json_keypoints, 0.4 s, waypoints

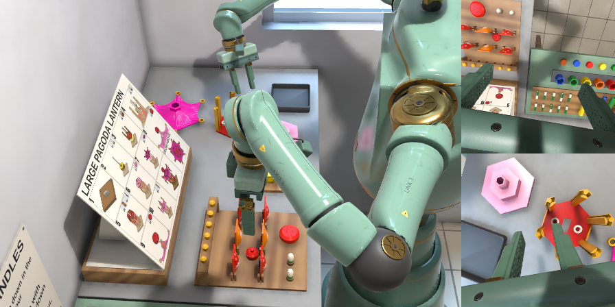R 483 -285 124, -25 31 -92, 79 61 -1, 36. L 325 384 392, 0 0 -100, 0 100 0, 110. Base. Camera 180 1082 1220, 18 -69 -70, -98 -21 -5
{"right": {"points": [513.7, -322.6, 233.4, 460.9, -302.4, 123.9, 505.5, -268.1, 123.2]}, "left": {"points": [325.0, 384.3, 512.2, 324.8, 449.3, 392.2, 324.9, 319.3, 392.2]}, "base": [0.0, 0.0, 0.000]}

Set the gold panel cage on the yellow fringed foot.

{"right": {"points": [513.8, -326.7, 180.0, 461.6, -305.8, 70.3, 506.2, -271.5, 70.0]}, "left": {"points": [324.7, 384.6, 512.2, 324.6, 449.5, 392.2, 324.7, 319.5, 392.2]}, "base": [0.2, 0.3, 0.000]}
